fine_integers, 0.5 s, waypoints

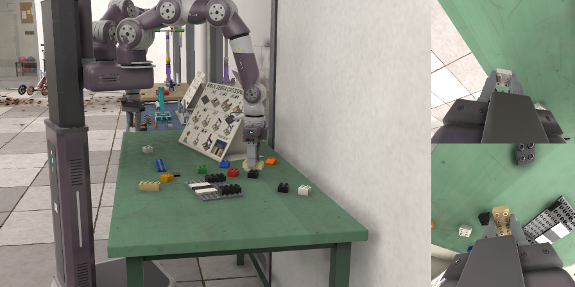R 340 -495 70, 0 1 -100, -74 -67 -1, 31. L 214 294 68, 0 1 -100, 57 -82 0, 31. Base. Camera -528 -1819 480, 47 86 -22, 88 -48 0
34016,-49521,7047,-28620,12755,49,3053,21447,29392,6774,-29963,-9290,-84,3051,0,0,0

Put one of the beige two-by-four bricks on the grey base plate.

18551,-54569,6798,-31032,4336,122,2071,21440,29398,6780,-29955,-9287,-97,0,-1,-7,-1
